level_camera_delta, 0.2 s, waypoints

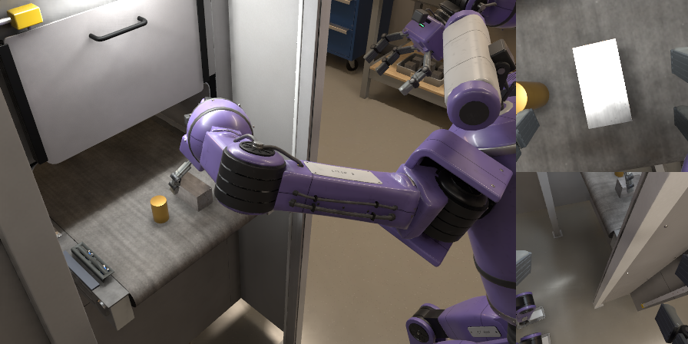R 300 594 1057, -69 68 -25, -31 4 95, 128. L -162 821 967, -27 93 26, 69 0 73, 128. Camera 904, 0 64 77, 100 1 0

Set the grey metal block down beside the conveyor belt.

R500500500500500500501 L500501501
